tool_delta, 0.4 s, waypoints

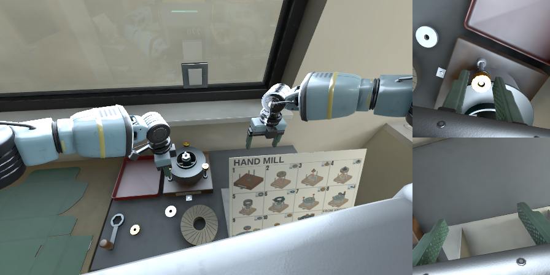R 218 472 431, 1 100 -1, 100 -1 9, 97. L -148 516 350, 0 100 0, -27 0 96, 34. Base. Head -12 45. Camera 1433, 0 71 71, 100 0 0

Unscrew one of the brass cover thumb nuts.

R501500499 L500500500500500600500 B499500500 E500500
